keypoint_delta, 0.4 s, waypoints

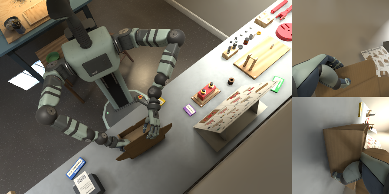R -269 1145 239, 25 76 -60, 84 13 52, 9, tips 12 26 103, 18 47 103, 3 49 105, -10 48 101. L -131 898 271, -49 59 -64, -47 44 76, 35, tips 12 -15 105, 17 -63 105, 3 -63 105, -10 -64 102. Base. Camera 1170, -13 88 46, 99 15 0

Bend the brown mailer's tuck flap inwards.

R499506504499498495506499500t500497501i500507503m500496501r500497501 L498505503503495495495504509t501494500i500504500m500504500r500505500 B500500500
